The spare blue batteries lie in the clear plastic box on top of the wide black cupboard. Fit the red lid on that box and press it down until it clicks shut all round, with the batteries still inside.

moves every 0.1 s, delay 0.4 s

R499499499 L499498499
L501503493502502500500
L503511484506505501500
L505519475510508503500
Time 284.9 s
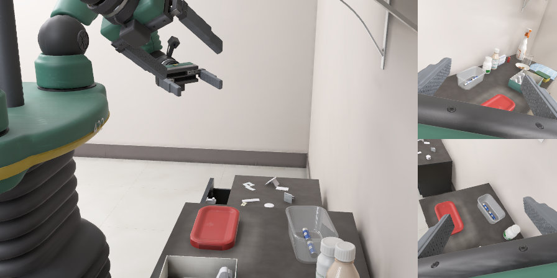C517 R492537469561560551579457457110e380474406 L494570574551512415414505450110e438491606

L507524469513510503500
L508527466514511503500
L508528466515511504500
L508528467515511504500
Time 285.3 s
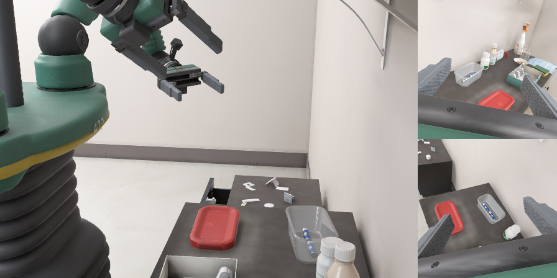C517 R491537469561560551579457457110e380473406 L496575568545520413411507456110e442490604

L507528467515511504500
L506528468515511504500
L506529469515511503500
L506530470515511503500
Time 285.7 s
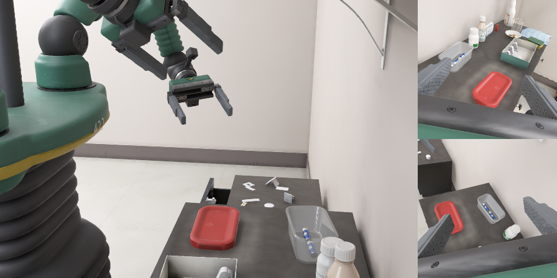C517 R492537469561560551579457457110e380473406 L500588554528540413404509473110e452489598

L505530471515511504500
L504531472515511504500
L503532473515511503500
L502533476514510502500
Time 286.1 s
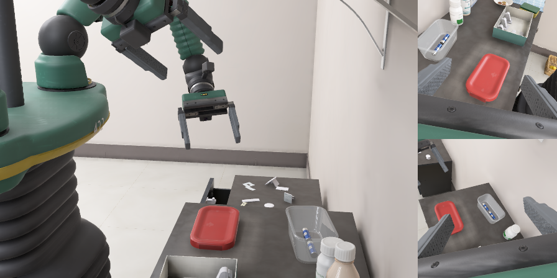C517 R492537469561560551579457457110e380473406 L503601541512559420401508492110e463490588

L500532479512509502500
L499527485508506502500
L498520489504503501500
L498512494
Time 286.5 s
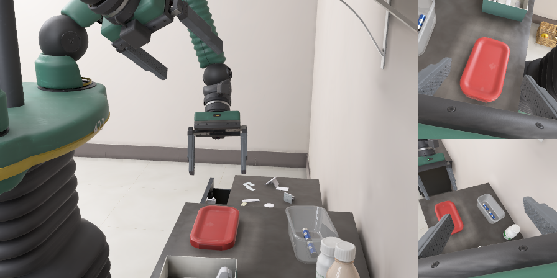C517 R492537469561560551579457457110e380473406 L505614530497573431400503508110e472492579

L499504498
hold
hold
hold
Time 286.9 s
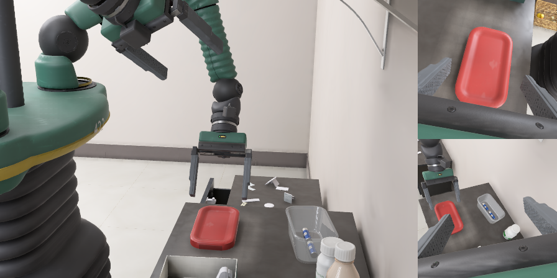C517 R492537469561560551579457457110e380473406 L504625524490579439401500516110e481499570

hold
hold
L498497500
hold
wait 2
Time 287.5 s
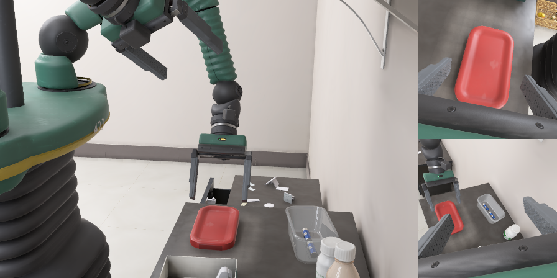C517 R492537469561560551579457457110e380474406 L505625524491579439401500515110e481499570

L498507494
L498516487
L498522483
L497524481
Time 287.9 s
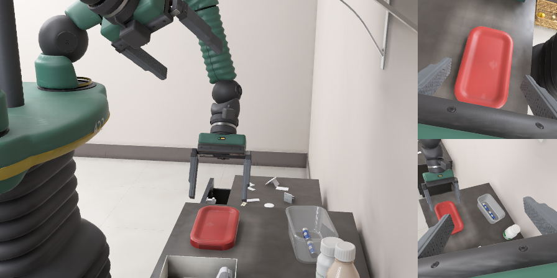C517 R492537469561560551579457457110e380474406 L504625524491579439401500515110e481499570

L497520484
L497513489
L498506495
hold
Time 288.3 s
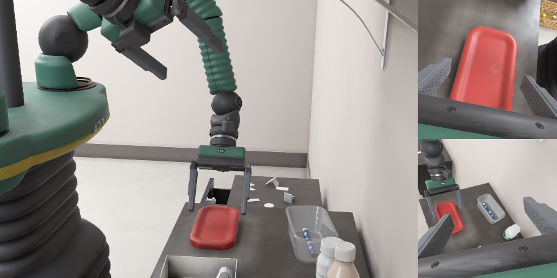C517 R492537469561560551579457457110e380473406 L503634517490579439401500516110e485507569

hold
L500498500500499500470
hold
L499499500
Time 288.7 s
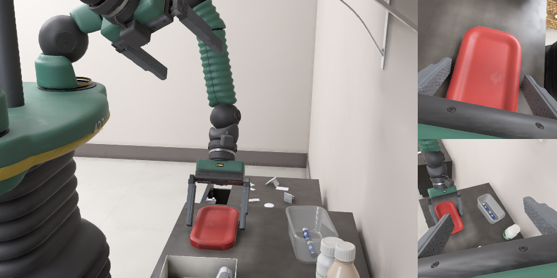C517 R492537469561560551579457457110e380473406 L503638514490579439401500515110e487510569

hold
L499497500
L501489500
L504478498
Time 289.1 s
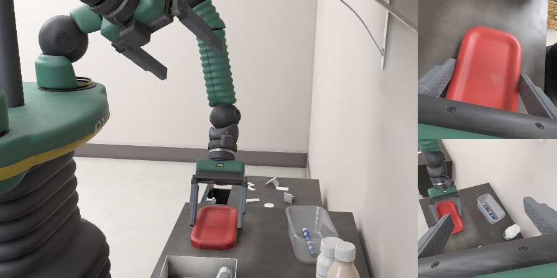C517 R492537469561560551579457457110e380474406 L503638514491579439401500515097e487510569

L510469496500499500500
L517463494499497500500
L527462491497495500500
L535466489496493500500
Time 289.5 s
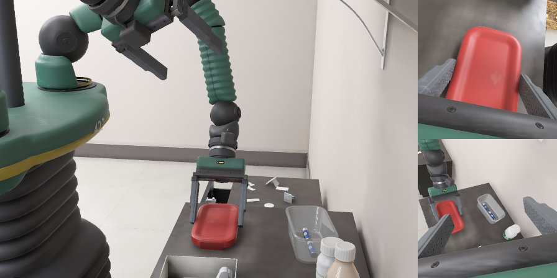C517 R492537469561560551579457457110e380474406 L504634514491579439401500514097e486507568

L537474488497494500500
L535482489497494500500
L527489491498495500500
L519493494
